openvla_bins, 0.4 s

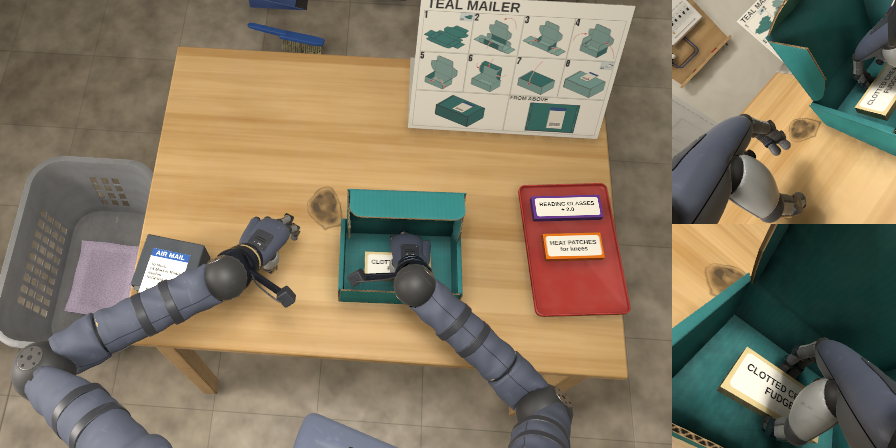R 127 84 1445, 1 39 92, 4 -92 39, 52, tips 15 12 125, 24 80 125, 6 80 125, -10 43 56, -22 42 51. L -104 50 1357, 9 24 97, -45 87 -18, 55, tips 15 -12 124, 24 -81 125, 6 -82 125, -10 -40 66, -22 -39 60. Base. Camera 2124, -1 -39 -92

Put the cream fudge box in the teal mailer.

128 128 129 127 128 128 152 128 116 129 128 135 128 128 135 129 128 128 128 128 128 128 128 128 128 128 128 128 144 128 128 128 128 128 128 128 128 128 128 128 128 128 128 128 128 128 128
